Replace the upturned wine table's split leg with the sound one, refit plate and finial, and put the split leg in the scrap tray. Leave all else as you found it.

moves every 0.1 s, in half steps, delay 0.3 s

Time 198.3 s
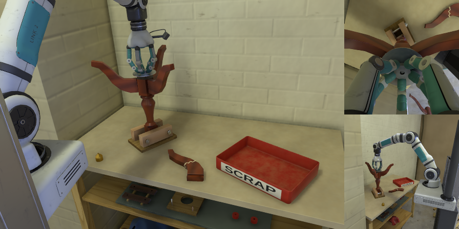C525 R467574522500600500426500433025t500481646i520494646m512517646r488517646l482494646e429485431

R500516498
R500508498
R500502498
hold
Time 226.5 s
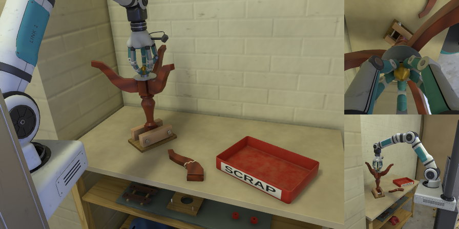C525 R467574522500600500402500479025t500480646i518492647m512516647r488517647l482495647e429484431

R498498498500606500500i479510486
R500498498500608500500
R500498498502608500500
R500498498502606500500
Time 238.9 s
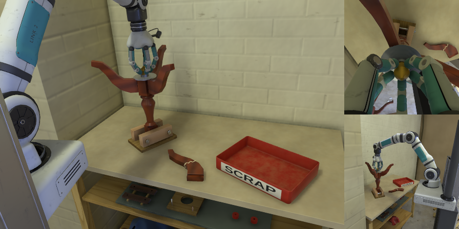C525 R467574522500600500491500400028t500477646i521493647m513518647r488517646l479493646e429485431

R500500496500396500500m500500501
R500498498500396500500
R500498498500396500500i499500500
R502498498500396500500
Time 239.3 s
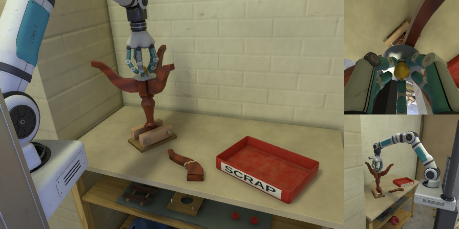C525 R467574521500600500560500420038t500473647i526492646m516522646r485522646l475492647e429485431

R502498498500396500500
R502498498500396500500
R500498498500396500500
R500498498500396500500
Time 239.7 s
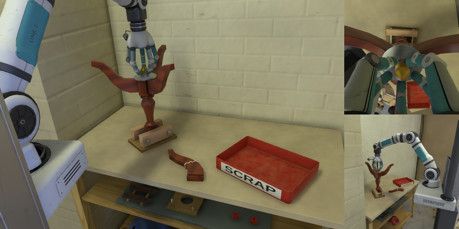C525 R467574522501600500599499484037t500474647i525492646m516521647r485522647l475492647e429484431

R500498498500396500500
R500498496500398500500
R500498496500398500500
R500498498500396500500
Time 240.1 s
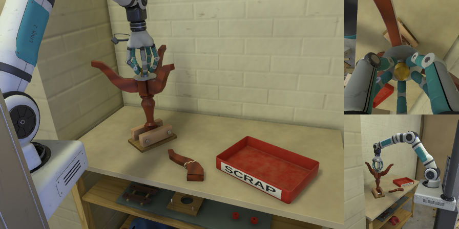C525 R467574522501600500582499558037t500474647i525492646m516521647r485522647l475492647e429484430

R502498498500396500500
R502500498500396500500
R500500498500396500500
R500498498500396500500
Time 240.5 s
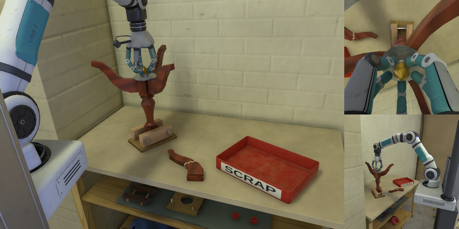C525 R467574522500600501519499598037t500474647i525492646m516521647r485522647l475492647e429484430

R500498498500396500500
R500498498500402498500
R500498498500438498500
R500498498500478500500
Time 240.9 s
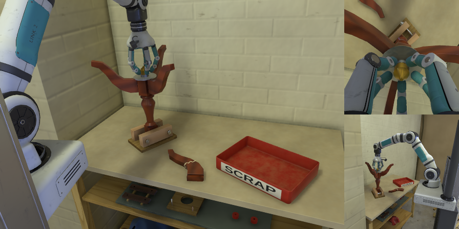C525 R467574522500600501445499584037t500474647i525492646m516521647r485522647l475492647e429484430

hold
hold
hold
hold
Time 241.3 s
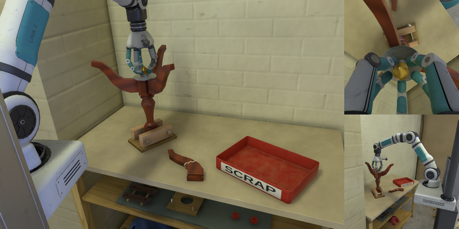C525 R467574522500600500418500558037t500474647i525492646m516521647r485522647l475492647e429484430

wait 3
R502500496t500504500i498501501m497497500r502497500l503501500
R502502496t500506500i496501501m496496500r503496500l505502500
R500502498t500506500i496502500m496495500r503496500
R500500498500502500500t500506500i494502500m496495500r503496500l505502500
R500498498t500506500i494502500m496495500r503496500l505502500
R500498498500508500500t500501499i494502500m499499499r500499500l501500500
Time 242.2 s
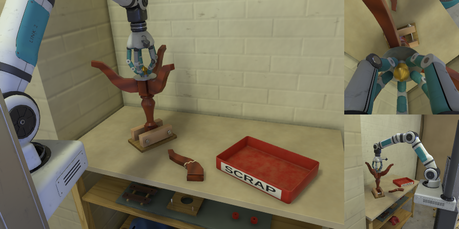C525 R467575521500600500419500558032t500477647i524492647m514519647r486520647l477492647e429484430

R500500498500544500500t500507496i492502496m494492495r505493496l509502496
R500500498500582500500t500513492i485505490m489485489r510486490l516505490
R500498498502600500500t500517491i479507486m486481486r513481487l523507486
R500498498502602500500i480507487r512482488l522506487
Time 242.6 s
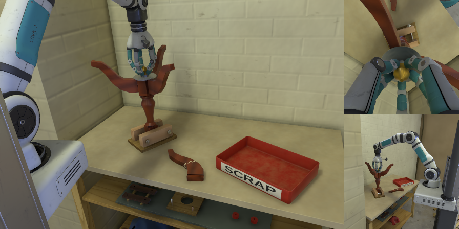C525 R467575521500600500420500560026t500480648i520494648m512517648r488518648l479494648e429484431

R500496498500604500500r512483488
R500496498500604502500l521504488
R500496498500604500500
R502496498500604500500
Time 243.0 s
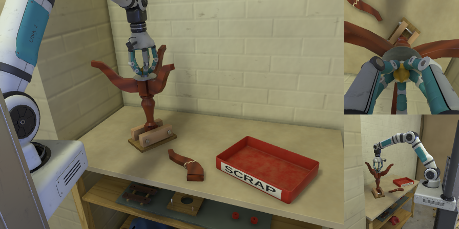C525 R467575522501600501475500597022t500482647i519494646m512515647r489516646l481495646e429484430

R502496498502604500500
R502496498502604500500m485483487
R502496498500604500500
R502496498500604500500
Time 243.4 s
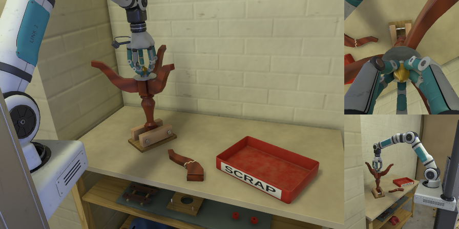C525 R467575522501600500549500587022t500482647i519494646m512515647r489516646l481495646e429485431

R502496496502604500500
R500496496502604500500
R500496496500604500500
R502496496500604500500m483484487r510483488l521503487
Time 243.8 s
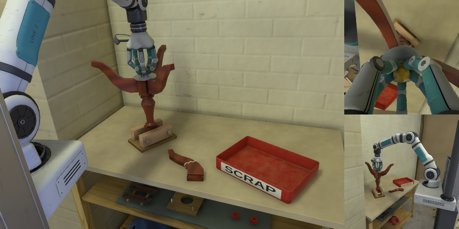C525 R467575522501600499596500528022t500482647i518494646m512515647r489516646l481495646e429485431

R502496496500604500500
R502496496500606500500
R502496498500606500500m482486487r508482489l521501488
R502496498502606500500i481510487m480487486
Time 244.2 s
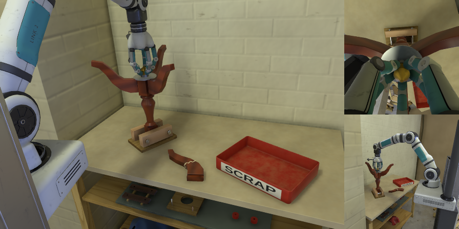C525 R467575522500600500589500454022t500481647i518493646m513515647r490517646l481495646e429485431

R502496496500606500500i482512488m477488487r504480490l520500490
R500494494500598500500i486514489m476491487r502477489l521498489
R498494494500564500500i489516491m474494488r499476489l523493489
Ri491518491m473496488r497474489l525490488
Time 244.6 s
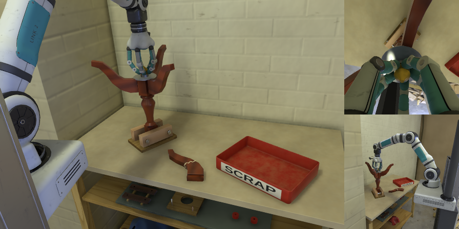C525 R467575522500600500532500405023t500482647i515490645m516511646r494519645l481496645e429485431

Ri491521491r495474489l525488488
Rt501516491i492522491r494474489l525487488
Rt501512493i492515493m484492491r498480492l520494491
Rt500504498i497504498m494498498r500494498l507498498
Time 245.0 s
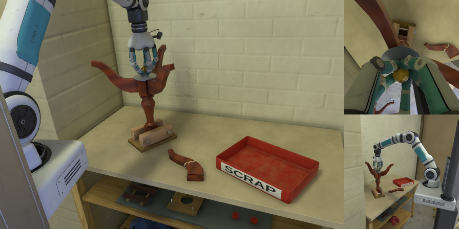C525 R467575522500600500486500401021t500482647i513488644m514511646r497519645l480500646e429485431

Rt500500499i500499500m501500500r500501500l500501500
Rt500500499l499500500
Rt500500499i500501500r499501500
Ri501502499m500501499l499499499
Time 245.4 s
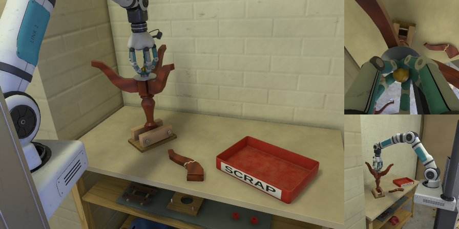C525 R467575522500600500486500401022t500480647i514487645m514512646r497519645l479499646e429484431

R500494498500502500500t500498500i503501499m501502499r497502500l497499500
R500478498t500493499i508502499m502507499r492504500l494496500
R502456494500498500500t500490500i513500501m503511500r489505501l491493501
R510436475502490500500t500489500i516502501m504512501r487507501l490492501
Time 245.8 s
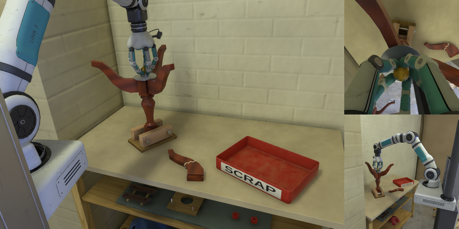C525 R467575522500600500485500401026t500479647i515486645m516513646r497521645l478499646e429485431

R524428452504482498500t500490500i514500501m505511501r488508501l489493500
R538432425504474496500t500490500i512499501m506510501r490508501l489494500
R549442406504466494500t500490500i511498501m506510500r491509501l489495500
R552454396505462492500t500489500i511497501m507510500r492509500l489495500
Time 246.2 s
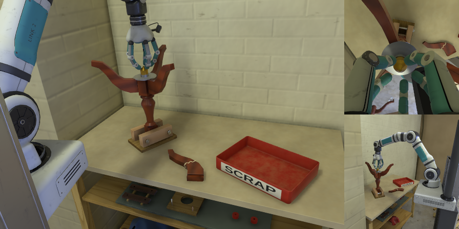C525 R468567520500600501487501401044t500469647i527487646m518523646r486526646l470493646e428482427

R554466391505460492500t500489500i511497500m507510500r492510500l489496500
R553480389505458492500t500491500i509497500m506508500l491497500
R555494389503456490500l495498500
R552516392501452490500l498499500
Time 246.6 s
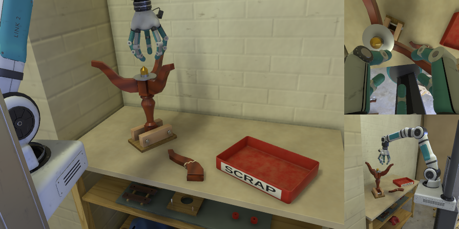C525 R477555502504600505511505401071t500456647i541486647m525535647r474536647l457486647e425473411

R548538398499448490500i501500500
R541566414495444492500
R533590433494442494500
R524608452492440497500
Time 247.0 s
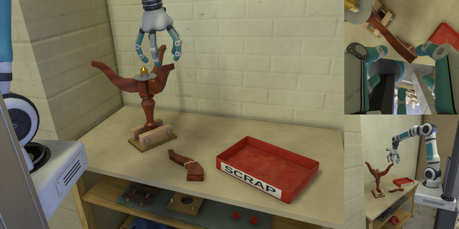C525 R489554478508599511543506410089t500447647i550483647m531542647r469543647l449484646e421468395

R517616467490438497500
R512620479490438497500
R511620489492440497500
R512620495492444499500
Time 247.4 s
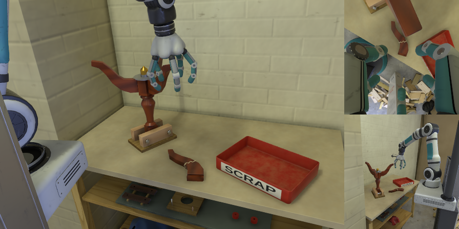C525 R496572463508599511577501436090t500447647i550484647m531543647r469543647l449484646e423468394

R512620499492446501500
R514620505492448503500
R515616509492452503500
R513600509494458502500
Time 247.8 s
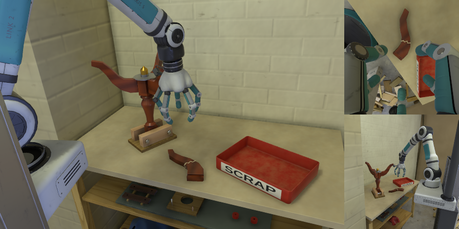C525 R499598460505600506597497475090t500447647i550484647m531543647r469543647l449484646e435473404

R508580505496466502500
R504552502498478502500
R502528502500488500500
R500510500
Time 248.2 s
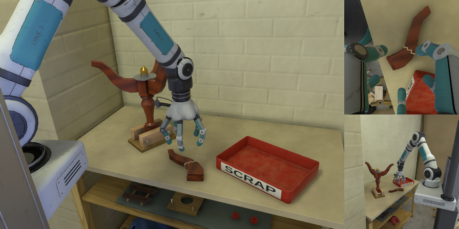C525 R502623462501600501599499511090t500447647i550484647m531543647r469543647l449484646e450485416

hold
hold
hold
hold
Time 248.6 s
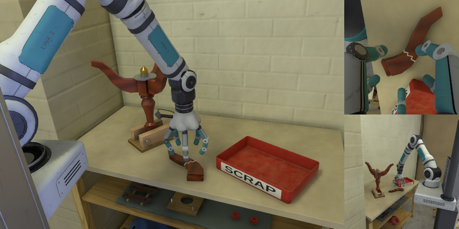C525 R503631463500600501597500523090t500447647i550484647m531543647r469543647l449484646e454490420

Rt500520501i518494500m503504500r489515500l511503502
Rt500519501l507502503
Rt500520500i519494499m502503500r490514500l515505499
Rt500512499i519494497r494508500l518506496
Ri519494495l518506495
Ri518494494r498502499l517506493
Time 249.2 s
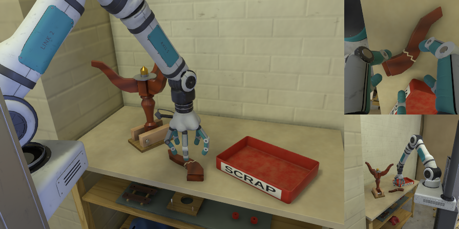C525 R503631463500600501597500522090t500462648i562480647m533545647r462553647l455485648e454490420

Ri518494492l516505492
Ri516495493l516505492
Ri512496494l515505490
Ri509497496l514505489
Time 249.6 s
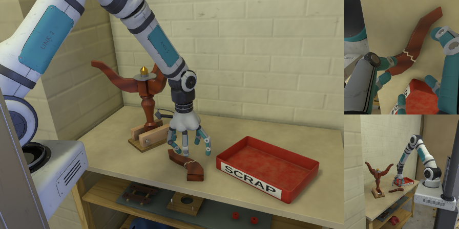C525 R503631463500600501597500522090t500473647i584473643m533546647r456561647l475492643e454490420

Ri507498497l513504489
Ri506498497l512504488
R500502498i506498496l511504487
R500516498i506498496l510503487
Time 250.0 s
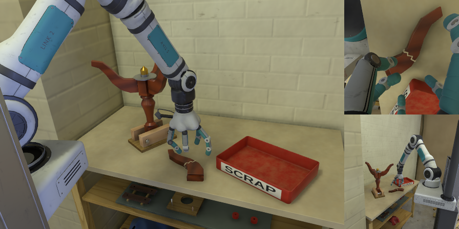C525 R503631463500600501597500522090t500474647i601467636m533546647r456561646l494498632e454490420

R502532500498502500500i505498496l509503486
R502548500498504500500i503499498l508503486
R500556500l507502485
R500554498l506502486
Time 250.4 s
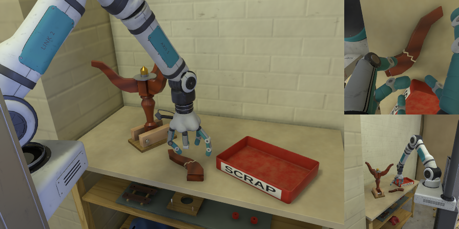C525 R503633463500600501597500522090t500474647i608465631m533546647r456561646l507503617e455490420

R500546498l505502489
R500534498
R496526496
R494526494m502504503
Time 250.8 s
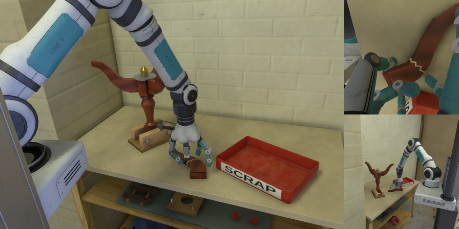C525 R503644463500600499598501521090t500474647i611464629m533546647r456561646l516505600e459498425

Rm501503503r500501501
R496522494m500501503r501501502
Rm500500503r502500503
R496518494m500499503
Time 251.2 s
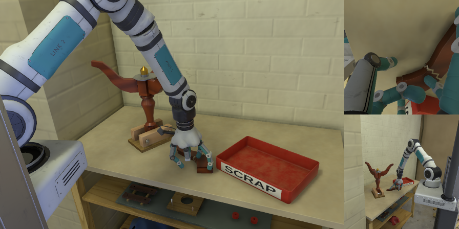C525 R504647463503600502598496520089t500474647i612463629m532545645r455561646l520507593e460499426

R496504494
R496482494m500499503
R498450496m502502500r499500498
R500422498
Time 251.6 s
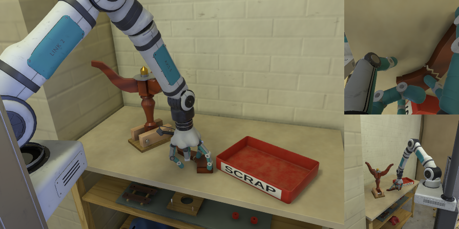C525 R504647463505600502598495520089t500474647i612463629m532544646r456561648l520507593e460499426

R498426498m501502499
R498450498
R498476498
R500490498
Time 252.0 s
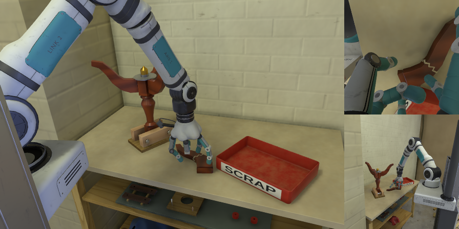C525 R503638463501600500598499521089t500474647i612463629m533546647r456561647l520507593e457493422

hold
hold
R509500509500494500500
R520500521500486500500
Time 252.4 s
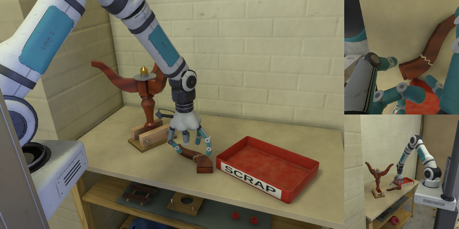C525 R503631463500600500598500521091t500474647i612463629m534546647r455561646l520507593e454490420

R531500532500478500500
R535498535500472500500
R531498532500474500500
R520498525500482500500
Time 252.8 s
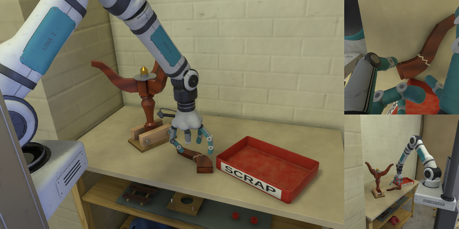C525 R505631465500600500597500525091t500474647i612463629m534546647r455561646l520507593e455492421

R509498513502490498500
R500498504
R498498498500500500500
hold
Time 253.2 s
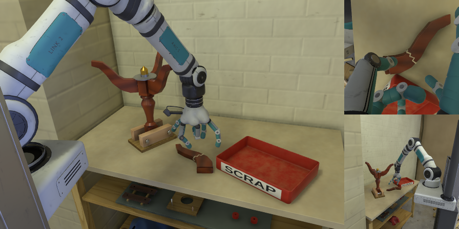C525 R512631472499600499591501542091t500474647i612463629m534546647r455561646l520507593e458496425

hold
R498514500
R498532500
R498550500502500500500
